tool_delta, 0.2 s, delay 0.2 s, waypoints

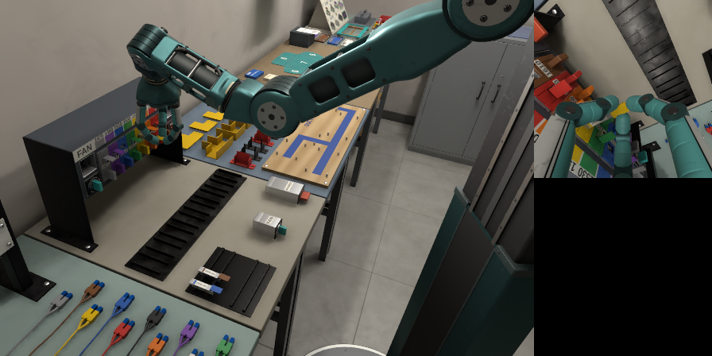R -211 480 819, -3 100 2, 9 2 -100, 12, tips 0 -15 153, 12 7 152, -13 8 153. Base. Camera 684, 4 58 82, 100 -7 0

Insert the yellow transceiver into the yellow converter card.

R494497499500500500488t500505498i499498499m505494497 B500500500
